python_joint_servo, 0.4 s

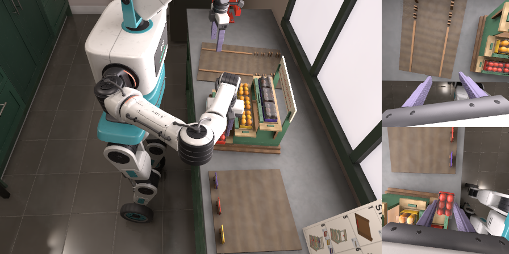R joints 99 35 -103 115 -87 80 -15, 389 -116 948, 0 -1 -100, -100 -7 0, 50. L joints 91 82 -77 127 99 -101 66, 330 350 1029, 0 1 -100, 34 -94 -1, 86. Torso joints 396. Base. Camera 331 -782 1816, -5 61 -79, 99 13 4
right.servo_j([1.727, 0.604, -1.793, 2.003, -1.510, 1.403, -0.258])
right.gripper.move(0.050)
left.servo_j([1.588, 1.433, -1.340, 2.221, 1.720, -1.770, 1.150])
left.gripper.move(0.086)
torso.move(0.396)
base.move(0.000, 0.000, 0.000)

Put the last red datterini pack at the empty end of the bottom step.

right.servo_j([1.688, 0.384, -1.771, 1.843, -1.505, 1.388, -0.210])
right.gripper.move(0.048)
left.servo_j([1.589, 1.433, -1.339, 2.221, 1.721, -1.770, 1.149])
